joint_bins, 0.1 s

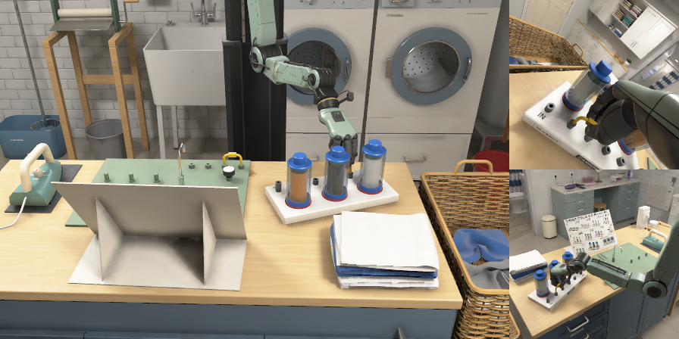R joints -26 4 97 -12 -56 11, 595 227 949, 17 -2 -99, 95 28 15, 8, tips 20 41 149, 30 69 150, 8 68 150, -14 52 67. Torso joints 819. Camera 1926 -94 1725, -86 3 -51, 5 100 -2

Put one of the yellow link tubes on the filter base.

128 128 128 128 128 128 0 128 121 130 128 130 129 128 130 129 128 128 128 128
